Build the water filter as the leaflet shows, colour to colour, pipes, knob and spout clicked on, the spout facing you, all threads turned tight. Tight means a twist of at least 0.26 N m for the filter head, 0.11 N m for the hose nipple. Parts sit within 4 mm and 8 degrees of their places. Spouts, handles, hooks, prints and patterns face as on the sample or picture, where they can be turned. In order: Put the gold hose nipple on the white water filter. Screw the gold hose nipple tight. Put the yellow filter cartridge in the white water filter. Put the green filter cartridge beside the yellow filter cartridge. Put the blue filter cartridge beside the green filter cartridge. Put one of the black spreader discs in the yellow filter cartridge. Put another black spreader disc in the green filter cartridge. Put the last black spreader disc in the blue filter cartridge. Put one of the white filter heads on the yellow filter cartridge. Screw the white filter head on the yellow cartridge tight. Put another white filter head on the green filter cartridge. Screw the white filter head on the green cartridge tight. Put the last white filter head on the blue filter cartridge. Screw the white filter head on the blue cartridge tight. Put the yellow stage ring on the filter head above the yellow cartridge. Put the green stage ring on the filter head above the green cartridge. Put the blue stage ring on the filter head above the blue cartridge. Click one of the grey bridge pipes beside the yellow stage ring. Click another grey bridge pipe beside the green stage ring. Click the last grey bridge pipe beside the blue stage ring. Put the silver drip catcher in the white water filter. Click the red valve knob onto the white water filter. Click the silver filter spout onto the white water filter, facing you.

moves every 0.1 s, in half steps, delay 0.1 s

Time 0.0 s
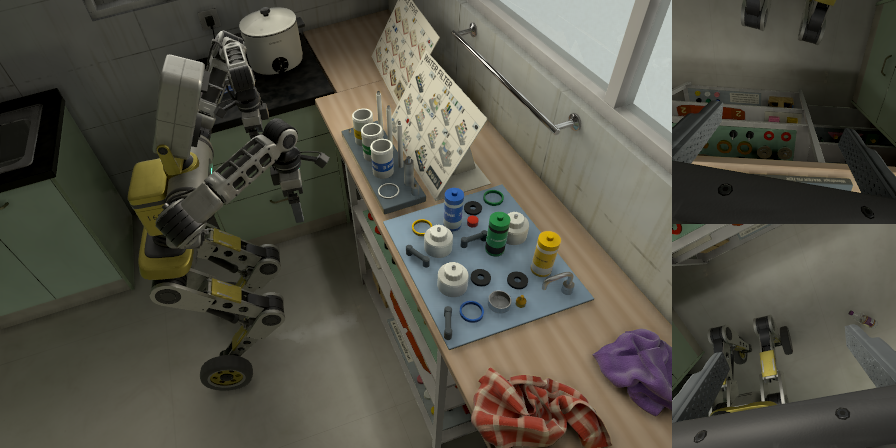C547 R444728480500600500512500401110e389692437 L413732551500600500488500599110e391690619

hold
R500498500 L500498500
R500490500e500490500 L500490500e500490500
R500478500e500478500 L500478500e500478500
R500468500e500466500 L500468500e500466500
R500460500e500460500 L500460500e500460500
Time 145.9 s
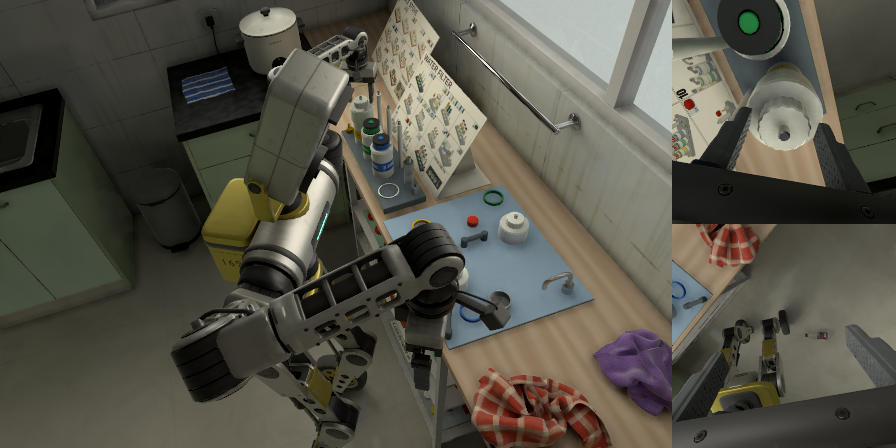C547 R507674344500600500472500404110e440638326 L490741605500600500403500525060e439687554

L524456454500486500500e487490494
L536468433500480500500e484494493
L544484415500476500500
L549496405497472499500
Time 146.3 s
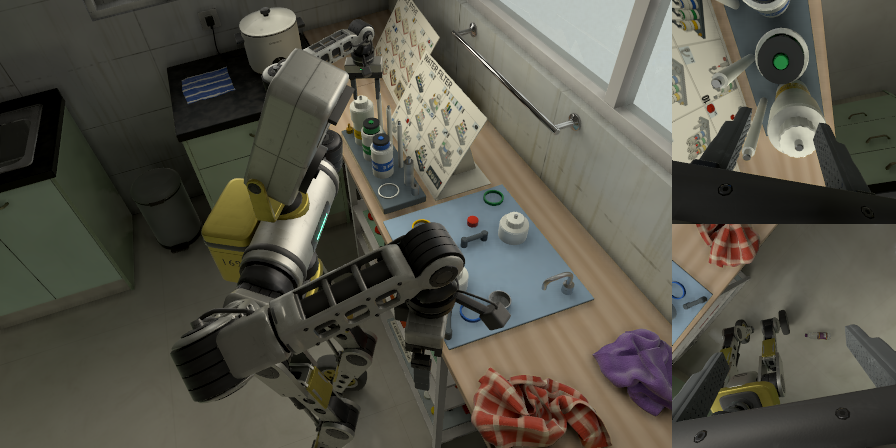C547 R507674344500600500472500404110e440638326 L496733592500600501401500512060e436685552

L553500400497470499500
L556500401499472498500
L557502403500472500500e521500509
L559502402498470501500e533502513
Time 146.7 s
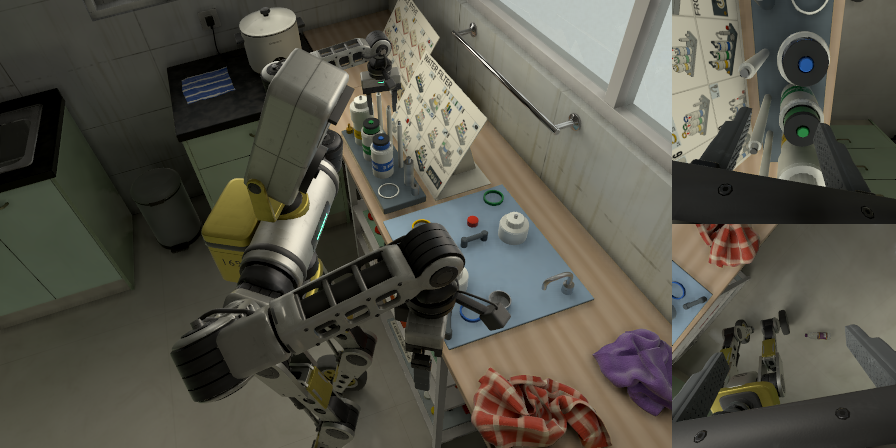C547 R507674344500600500472500404110e440638326 L508733570500600501400500490060e438684553

L561506405497470499500e546500515
L563512409499470498500e556502517
L566516409499470498500
L568518410497470499500
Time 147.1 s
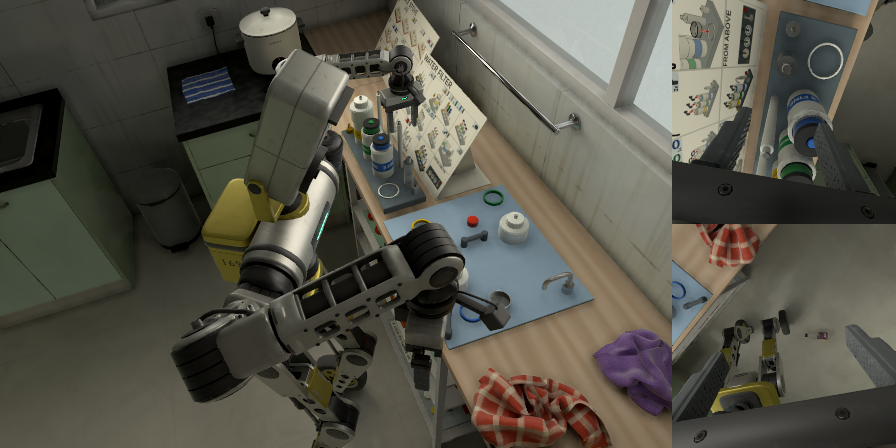C547 R507674344500600500472500404110e440638326 L520735552500600501404500471060e446684556

L570522414498470501500
L572522417500470500500
L576522420499470498500
L577522421499470498500
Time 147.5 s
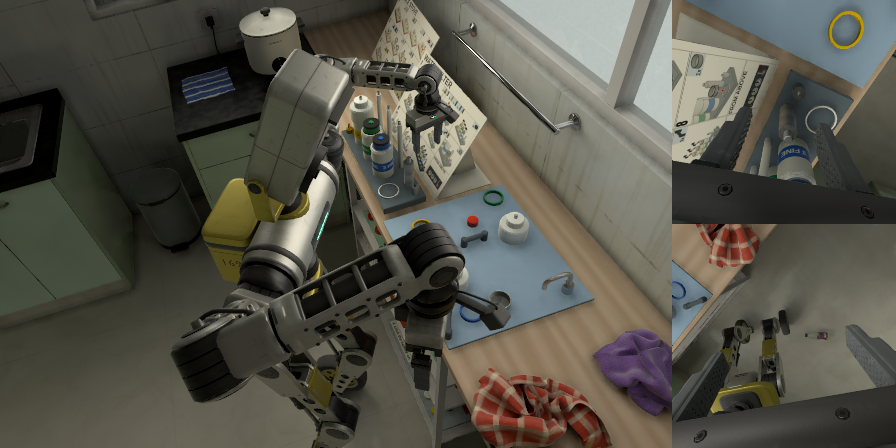C547 R507674344500600500472500404110e440638326 L537740531500600500414500449060e470686558

L578524423500470500500
L580528426500472500506
L580534431499472498500
L581538433499472498500
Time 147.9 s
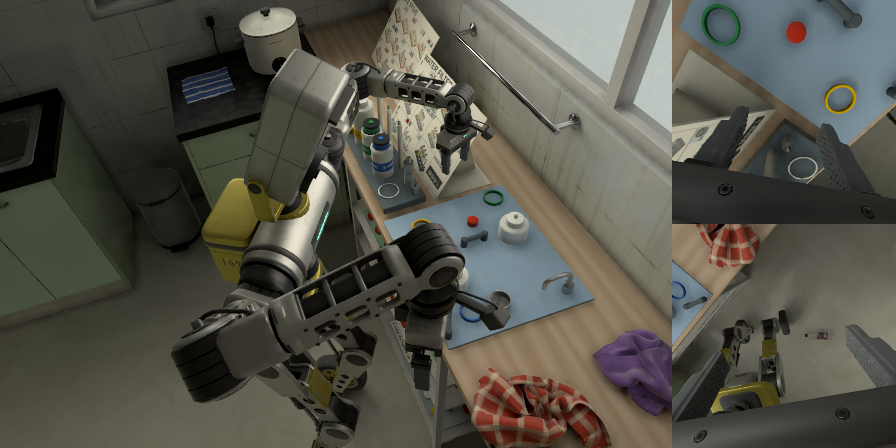C547 R507674344500600500472500404110e440638326 L552746517499600500425499433066e488691555

L582540434499472498500e592532452
L583540436500474500500e587526446
L584540438502474499500
L584540441501474497500
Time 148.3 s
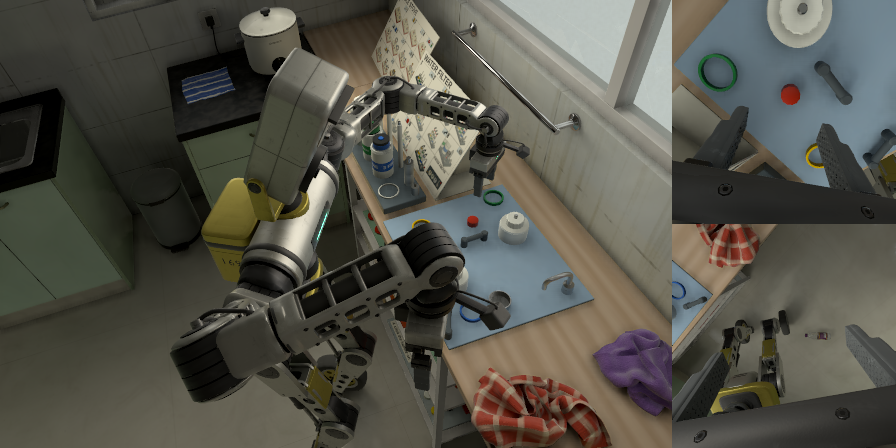C547 R507674344500600500472500404110e440638326 L572755501499600500443500418066e513700541

L576538447499476498500
L566532455500480500500
L549522469502484499500
L531512482501490497500
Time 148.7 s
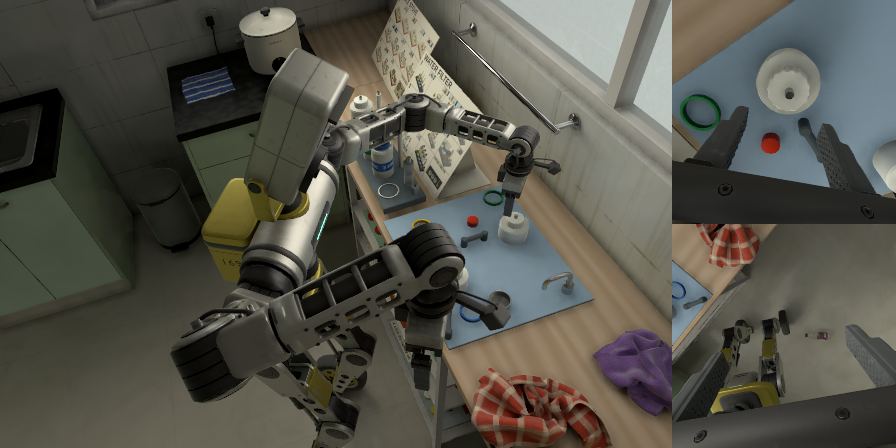C547 R507674344500600500472500404110e440638326 L586762491499600500456500410066e525705527

L515506494
hold
hold
hold
L500510500
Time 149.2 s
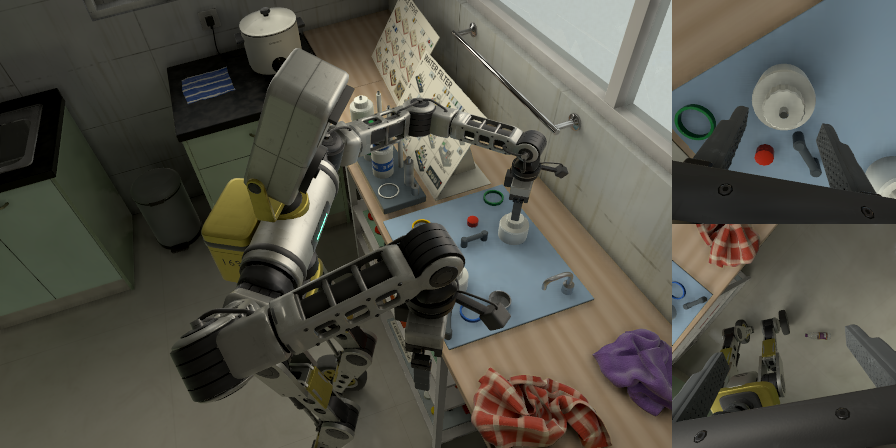C547 R507674344500600500472500404110e440638326 L588763490500600500458500409066e526705525

L500524500
L500544500
L501554502
L500546500
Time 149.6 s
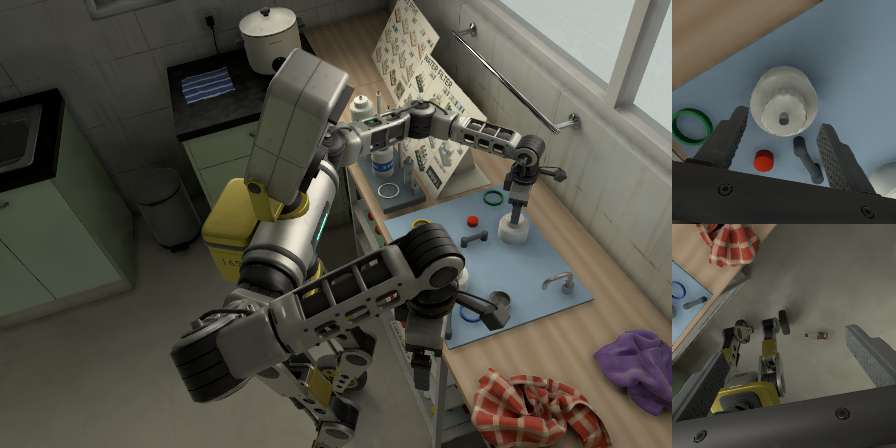C547 R507674344500600500472500404110e440638326 L588770490500600500458500409066e526708524

L500532500
L500516500
hold
hold
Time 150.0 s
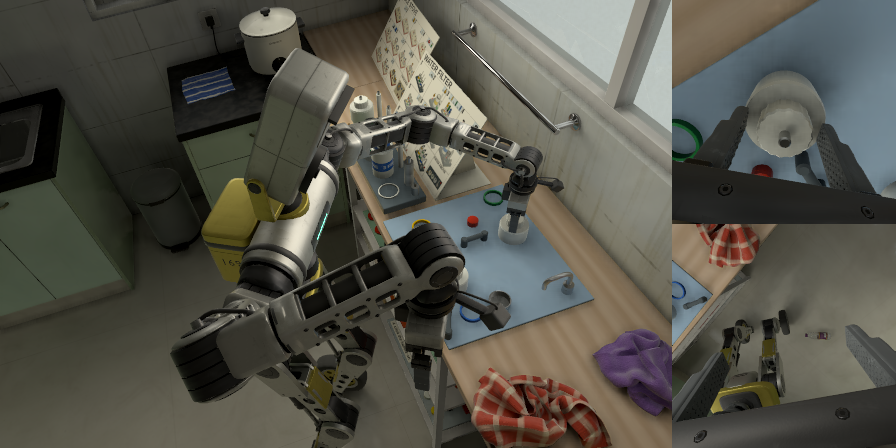C547 R507674344500600500472500404110e440638326 L588776490500600500458500409066e526710524

L500498500500500500475
hold
hold
hold
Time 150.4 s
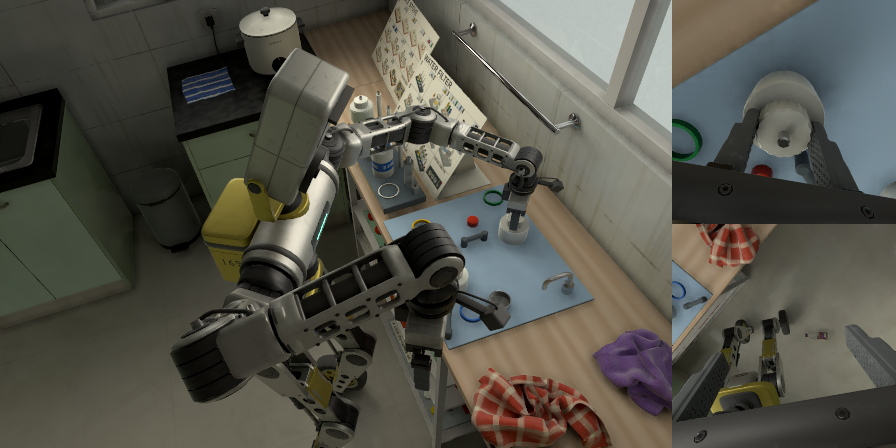C547 R507674344500600500472500404110e440638326 L588776490500600500458500409046e526710524

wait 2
L500488500
L497474502500498500500
L488454507500494500500
L476440514500490500500
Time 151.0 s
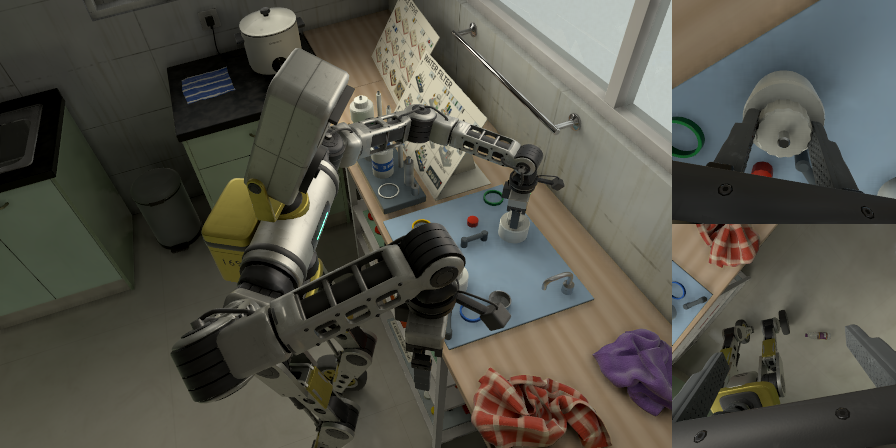C547 R507674344500600500472500404110e440638326 L588773490500600500458500409046e526709525

L457434525498482501500
L437438534498474501500
L424444544500468500500
L415450549501464502500
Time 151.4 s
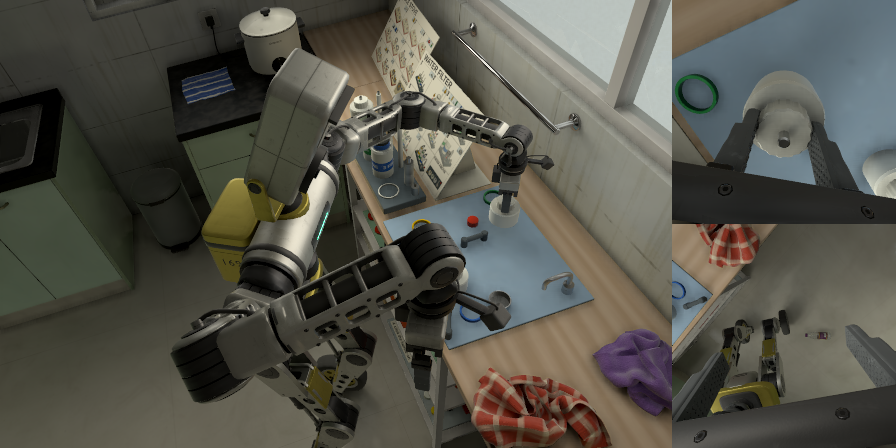C547 R507674344500600500472500404110e440638326 L577758496501600500473500404046e515702539

L411456553499462503500
L412456555498462501500
L414456559498462501500
L416456559499462503500
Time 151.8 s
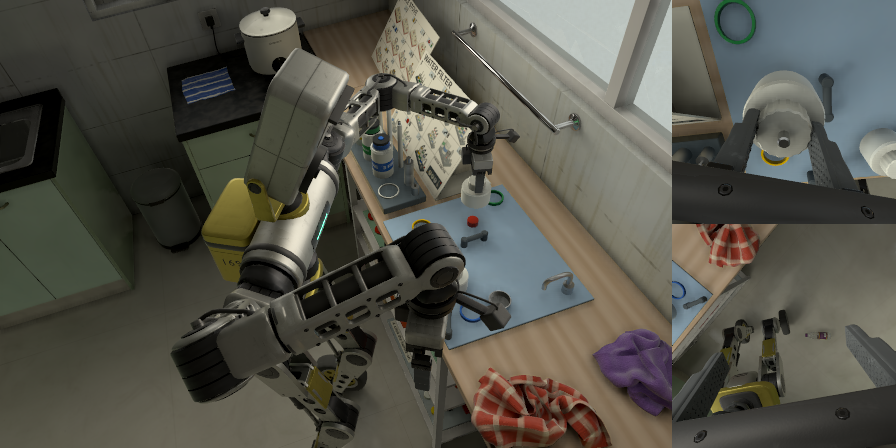C547 R507674344500600500472500404110e440638326 L558748508501600500501500400046e497694552

L417454561499462503500
L418454563501462502500e401472529
L422454565500462500500
L426456568498462501500
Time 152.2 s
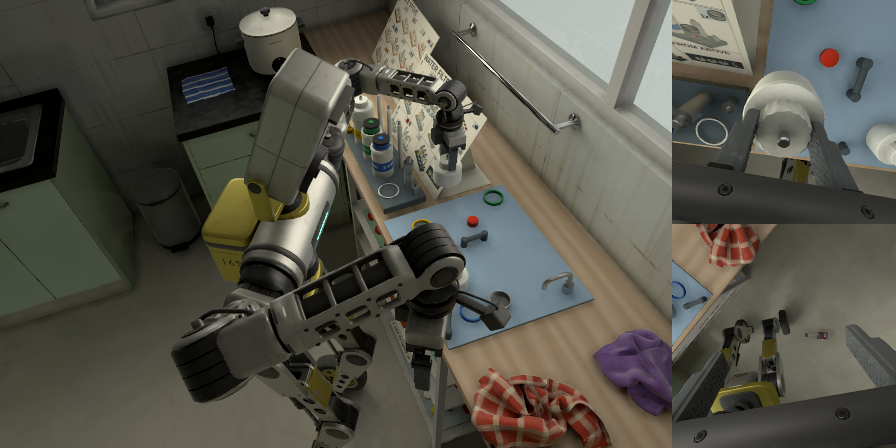C547 R507674344500600500472500404110e440638326 L543740520501600500526500403046e481689557

L429454573499462503500
L432454574501462502500
L434454577500462500500e416490490
L436456581500462500500e418484485
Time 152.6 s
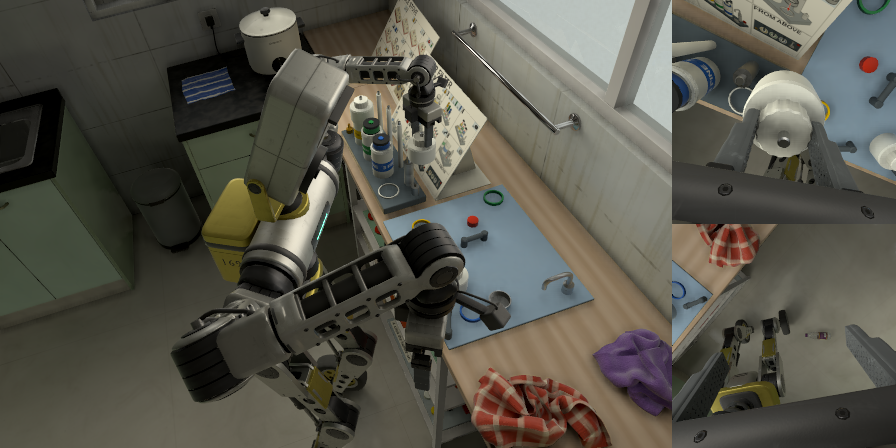C547 R507674344500600500472500404110e440638326 L525729537500600500555500417046e455684557

L438464581501462502500e426470480
L442470584501462502500e437472478
L445480585500462500500e445490481
L446488586500462500500
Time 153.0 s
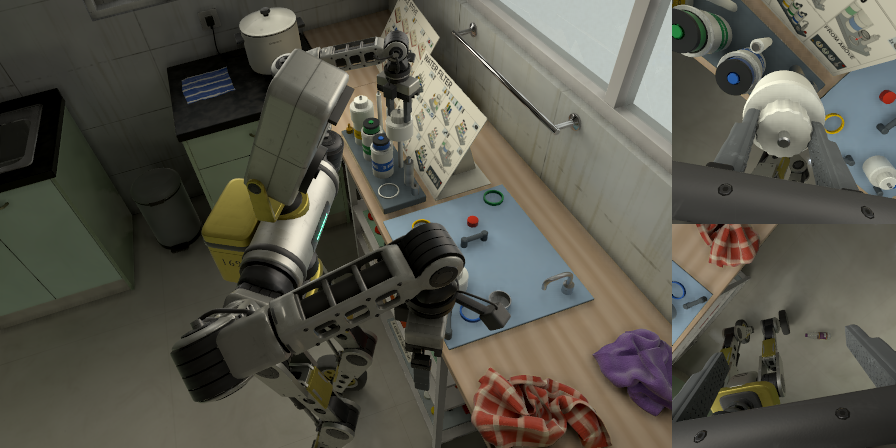C547 R507674344500600500472500404110e440638326 L512721555500600500577500436046e440680553

L448496590501462502500
L448500590501462502500
L453510582502466499500
L460522571502470499500
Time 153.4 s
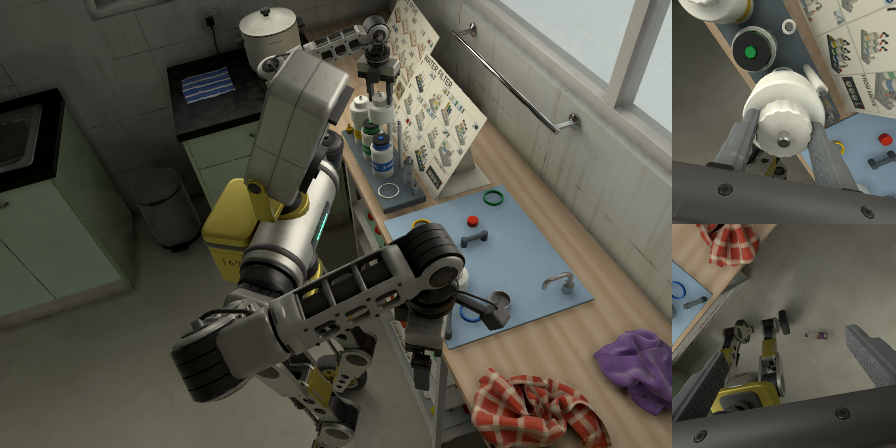C547 R507674344500600500472500404110e440638326 L501720575500600499592500460046e434679550

L471534554501478502500e493516500
L483542535501486502500
L494540517
L498530504
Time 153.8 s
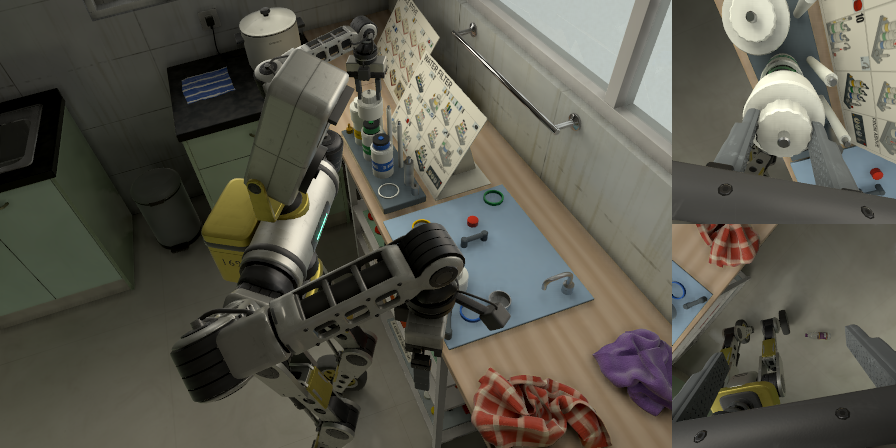C547 R507674344500600500472500404110e440638326 L496727584500600500596500474046e433681550

L499514498
hold
hold
L500510500
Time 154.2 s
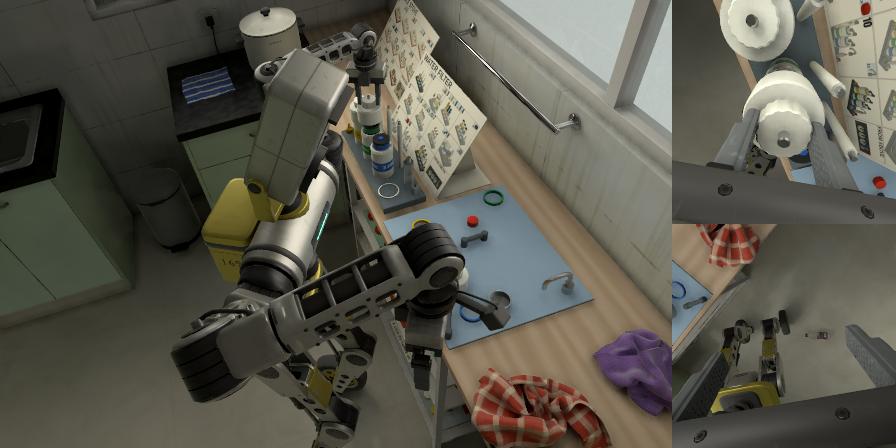C547 R507674344500600500472500404110e440638326 L495731585500600500597500474046e433682550

L501522502
L501528502
L501532502
L500538500
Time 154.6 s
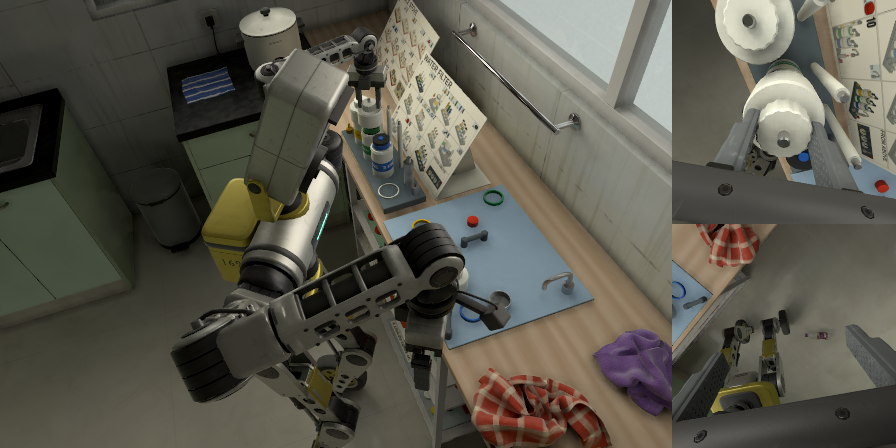C547 R507674344500600500472500404110e440638326 L495735585500600500597500474046e433683551

L500538500
L500530500
L500520500
hold
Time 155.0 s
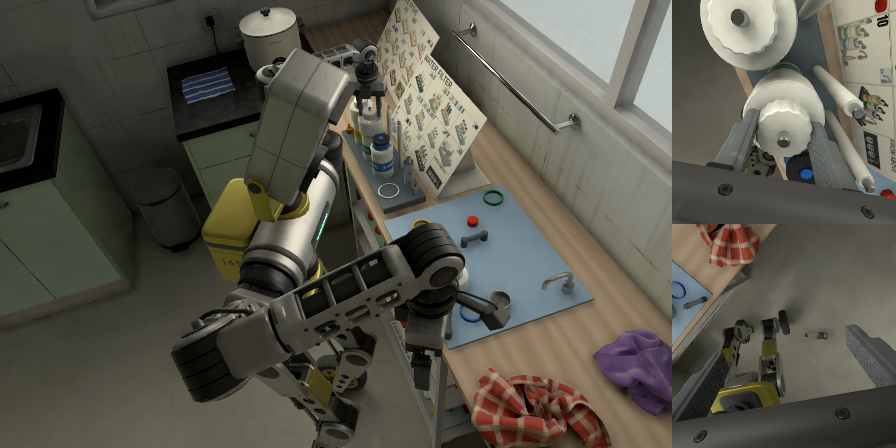C547 R507674344500600500472500404110e440638326 L495743585500600500597500474046e433685551

hold
hold
L500506500500544500500e495512499
L500506500500590500500
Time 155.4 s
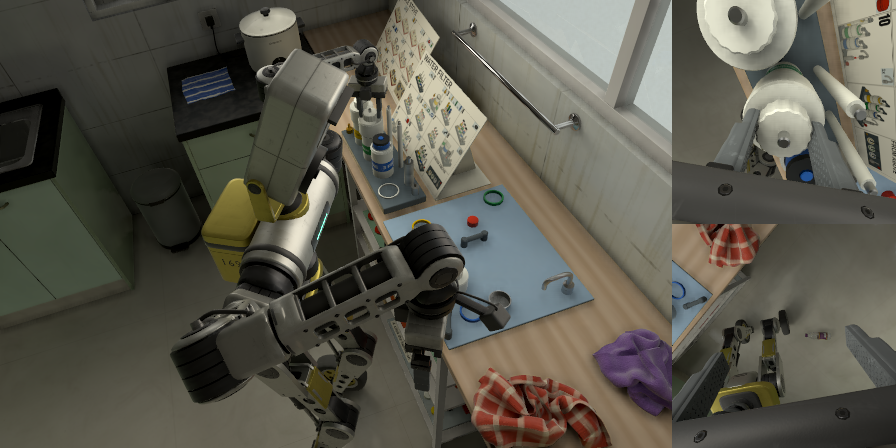C547 R507674344500600500472500404110e440638326 L495744585500600500593500462046e433685551

L500506500500610500500e497510499
L500506500500612500500
L500506500500612500500e497510499
L500506500500612500500
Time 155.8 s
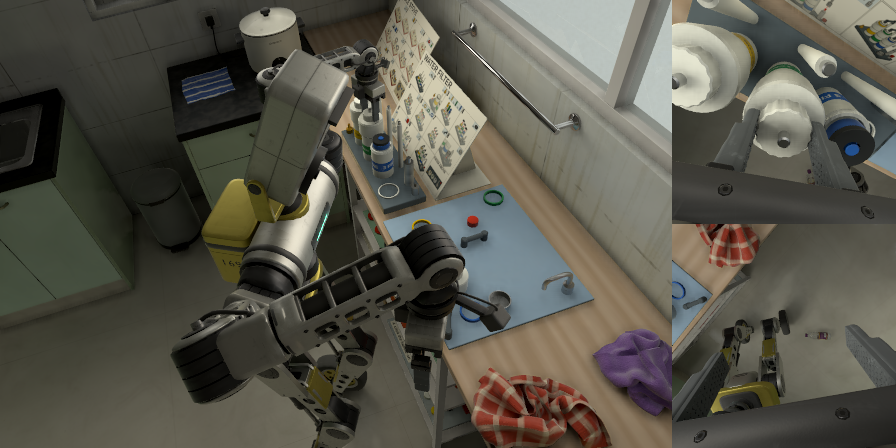C547 R507674344500600500472501404110e440638326 L496744585500600500546500411046e432686551

L500506500500612500500e497508499
L500506500500612500500
L500506500500612500500e497508499
L500506500500614500500
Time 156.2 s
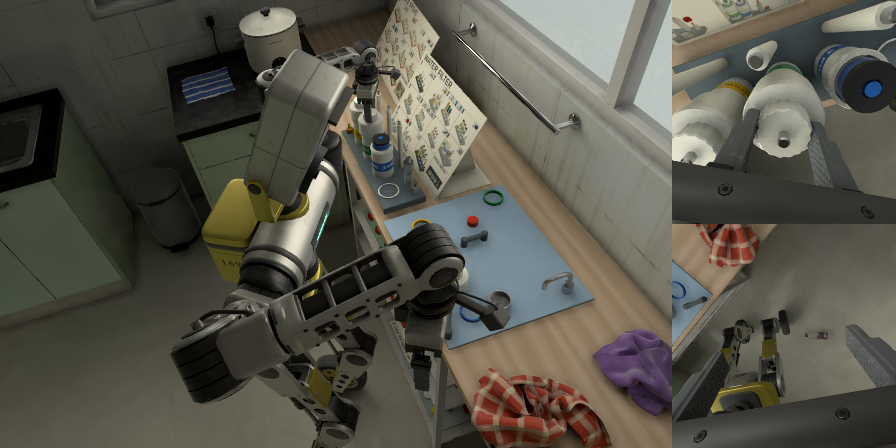C547 R507674344500600500472500404110e440638326 L496744585500600500456500410046e432688551

L500506500500614500500e497508499
L500506500500612500500
L500506500500612500500
L500506500500612500500e500506500
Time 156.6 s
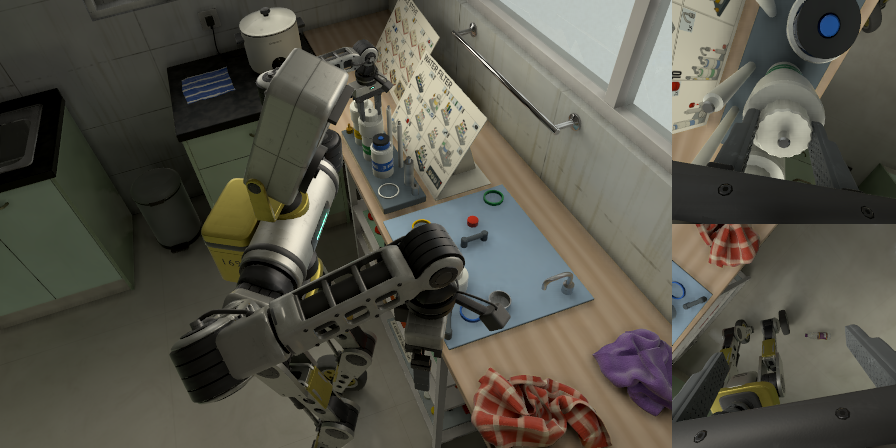C547 R507674344500600500472500404110e440638326 L495744585500600500407500462046e432688551

L500506500500612500500
L500506500500612500500e497510499
L500506500500612500500
L500506500500604500512
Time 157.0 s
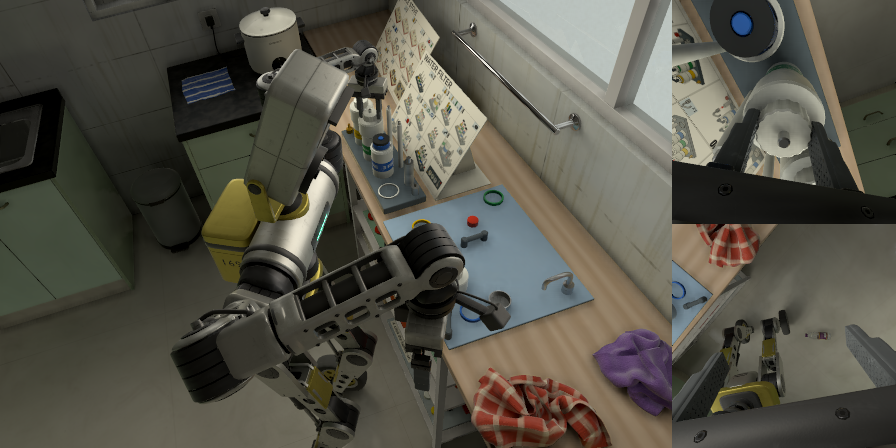C547 R507674344500600500472500404110e440638326 L495744585500600500414500551046e432689551

L500506500500566500500
L501502502502526499500
Le497510499
L498498501500492500500
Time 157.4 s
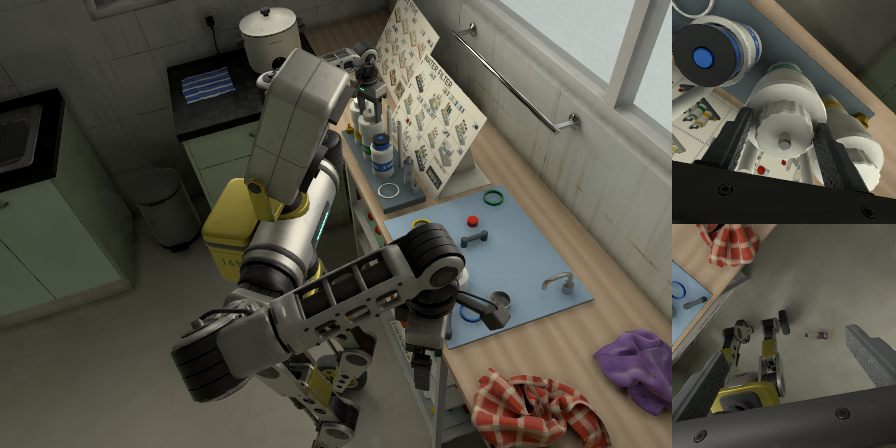C547 R507674344500600500472500404110e440638326 L496745585500600500433500575058e432690551

L500500500498454501500
L500500500500414500500
L500500500500396500500e500498500
L499500498499392498500
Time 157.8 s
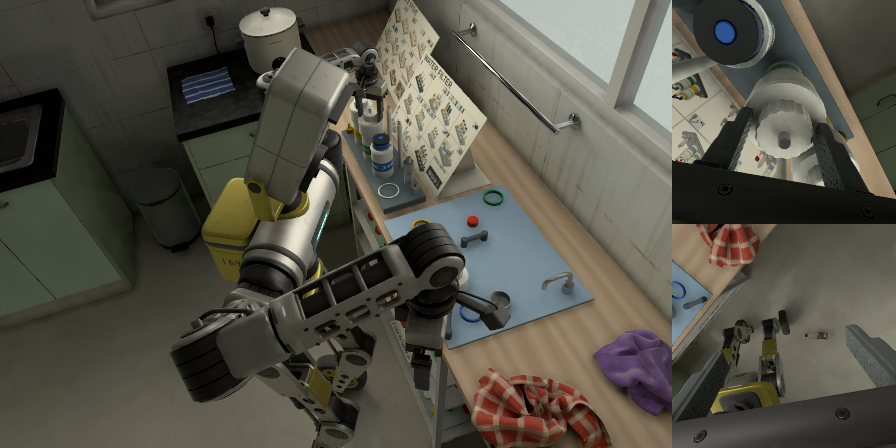C547 R507674344500600500472500404110e440638326 L495745585500600500405500531058e432689551

L500500500499392498500e500500500
L500500500500392500500
L500500500500392500500e500498500
L500500500500392500500
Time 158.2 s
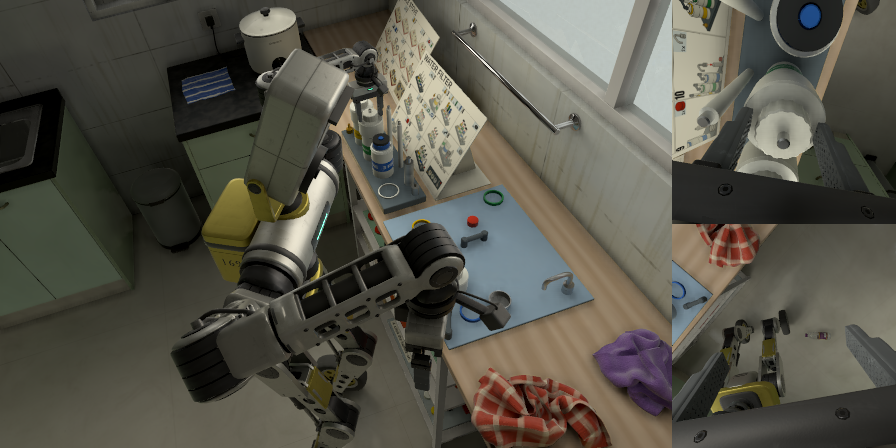C547 R507674344500600500472500404110e440638326 L495744585500600500412500452058e432689551

L500500500500392500500e500498500
L500500500500392500500
L500500500500392500500e500498500
L500500500500392500500
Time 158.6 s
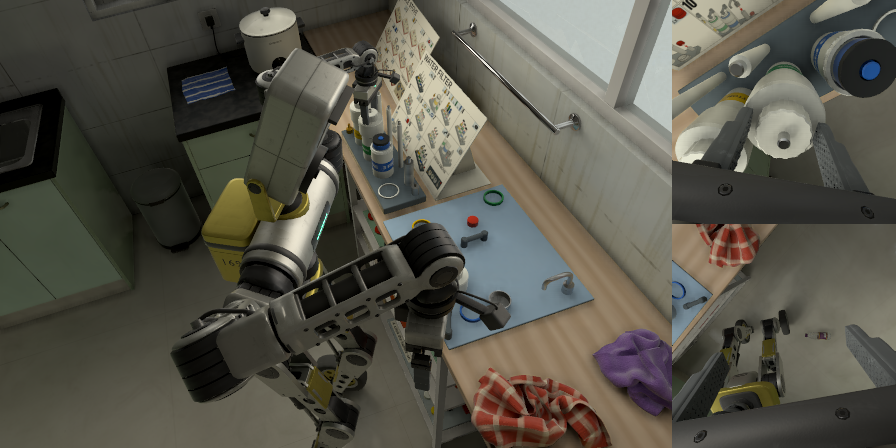C547 R507674344500600500472500404110e440638326 L495745585500600500464500407058e432688551

L500500500500392500500e500500500
L500500500500392500500
L500500500499392498500
L500500500499392498500e500498500
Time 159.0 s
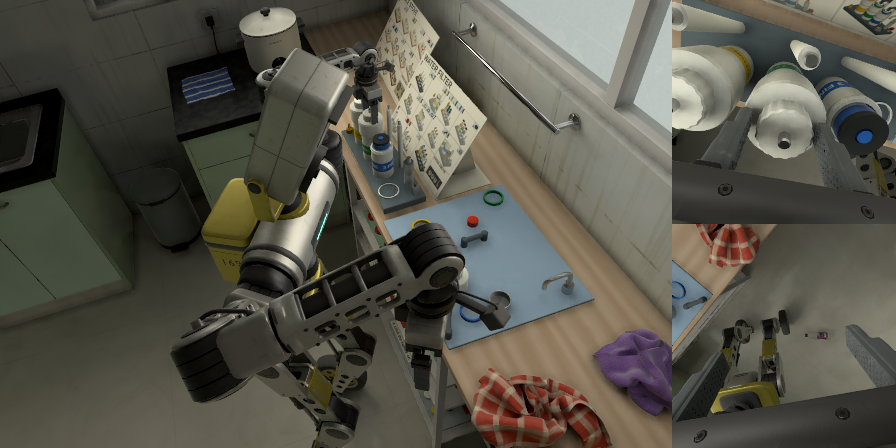C547 R507674344500600500472500404110e440638326 L495744585500600500552500415058e432687551

L500500500500392500500
L500500500500392500500
L500500500500392500500e503494501
L500498500500392500500
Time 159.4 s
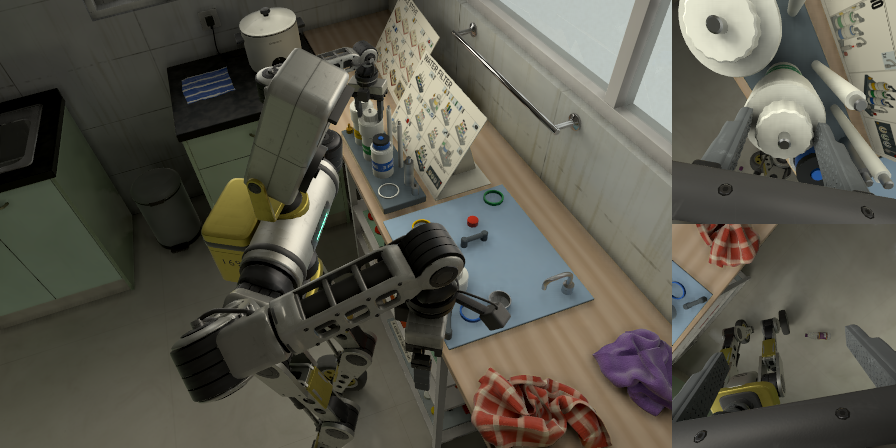C547 R507674344500600500472500404110e440638326 L495744585500600500595500469058e432686551

L500498500500392500500e503496501
L500500500500392500500
L500500500499392498500e500498500
L500500500499392498500
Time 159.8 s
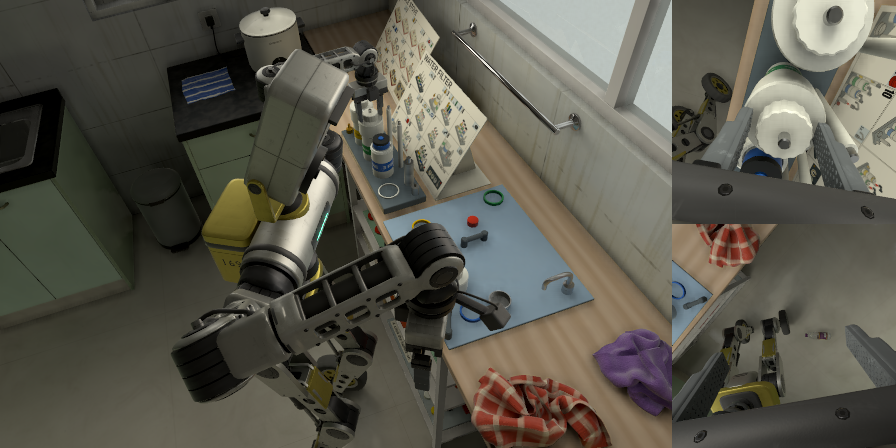C547 R507674344500600500472500404110e440638326 L495744585500600500583500556058e432684550

L500500500498392501500
L500500500498398501500e505492501
L502500499500436500500
hold
